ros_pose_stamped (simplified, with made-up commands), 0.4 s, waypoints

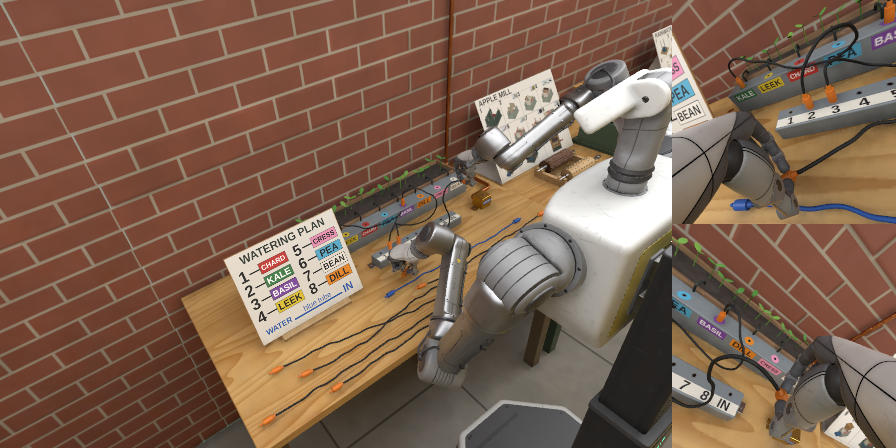R 627 -249 184, 1 -13 -99, 99 -14 3, 2, tips 18 38 122, 19 63 124, 7 48 68, -11 46 60. L 551 97 32, 6 -7 -100, -90 -45 -2, 2, tips 17 -35 123, 20 -59 124, 7 -48 68, -11 -46 60. Base. Camera -228 740 1003, 70 -38 -60, -55 -83 -12
right_pose: {position: {x: 0.6266, y: -0.2488, z: 0.1840}, orientation: {x: 0.756, y: 0.652, z: -0.038, w: 0.056}}
right_gripper: {position: 0.0018}
right_thumb: {thumb_x: 0.0176, thumb_y: 0.0377, thumb_z: 0.1219}
right_index: {index_x: 0.0194, index_y: 0.0631, index_z: 0.1236}
right_middle: {middle_x: 0.0073, middle_y: 0.0483, middle_z: 0.0678}
right_ring: {ring_x: -0.0112, ring_y: 0.0464, ring_z: 0.0598}
left_pose: {position: {x: 0.5512, y: 0.0968, z: 0.0322}, orientation: {x: 0.849, y: -0.527, z: 0.043, w: 0.015}}
left_gripper: {position: 0.0020}
left_thumb: {thumb_x: 0.0170, thumb_y: -0.0353, thumb_z: 0.1233}
left_index: {index_x: 0.0199, index_y: -0.0588, index_z: 0.1242}
left_middle: {middle_x: 0.0069, middle_y: -0.0481, middle_z: 0.0679}
left_ring: {ring_x: -0.0108, ring_y: -0.0463, ring_z: 0.0601}
base: {forward: 0.0000, left: 0.0000, turn_left: 0.000}

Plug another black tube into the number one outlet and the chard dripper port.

right_pose: {position: {x: 0.6599, y: -0.1691, z: 0.1888}, orientation: {x: 0.769, y: 0.639, z: 0.022, w: -0.011}}
right_gripper: {position: 0.0000}
right_thumb: {thumb_x: 0.0196, thumb_y: 0.0578, thumb_z: 0.1138}
right_index: {index_x: 0.0222, index_y: 0.0449, index_z: 0.1134}
right_middle: {middle_x: 0.0073, middle_y: 0.0483, middle_z: 0.0679}
right_ring: {ring_x: -0.0112, ring_y: 0.0463, ring_z: 0.0598}
left_pose: {position: {x: 0.5749, y: 0.0850, z: 0.0634}, orientation: {x: 0.867, y: -0.467, z: 0.136, w: 0.108}}
left_gripper: {position: 0.0000}
left_thumb: {thumb_x: 0.0197, thumb_y: -0.0609, thumb_z: 0.1120}
left_index: {index_x: 0.0238, index_y: -0.0380, index_z: 0.1102}
left_middle: {middle_x: 0.0069, middle_y: -0.0479, middle_z: 0.0679}
left_ring: {ring_x: -0.0108, ring_y: -0.0463, ring_z: 0.0600}
base: {forward: 0.0001, left: -0.0001, turn_left: 0.000}
